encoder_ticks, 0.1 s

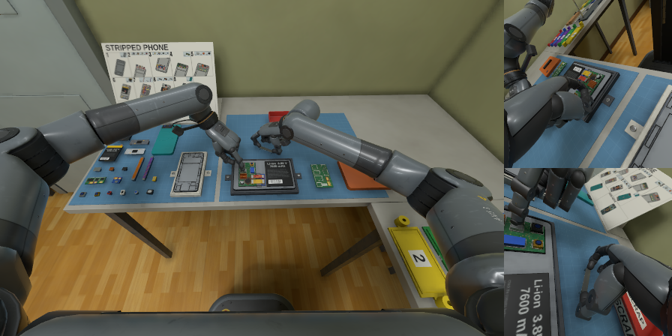R joints 51 43 -57 91 66 -51 -1, 640 -61 807, 2 0 -100, 60 80 1, 28, tips 17 16 108, 27 77 109, 6 45 64, -14 43 56. L joints 68 50 -68 88 115 -70 -70, 556 81 840, 2 3 -100, 38 92 3, 0, tips 35 -77 95, 30 -110 121, 6 -40 65, -13 -38 59. Torso joints 590. Base. Head 0 52. Camera 123 -1 1339, 62 0 -78, -1 -100 0
2630,2536,1404,3080,2794,1465,2034,28,17,16,108,27,77,109,6,45,64,-14,43,56,2818,2618,1279,3048,3352,1248,1256,0,35,-77,95,30,-110,121,6,-40,65,-13,-38,59,590,0,0,2048,2044,2635

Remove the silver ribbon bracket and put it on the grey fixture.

2632,2533,1402,3074,2794,1464,2032,33,17,13,110,27,80,111,6,45,63,-13,43,56,2820,2616,1266,3050,3332,1253,1263,0,36,-77,95,29,-98,124,6,-40,65,-13,-38,60,590,0,0,2048,2044,2633
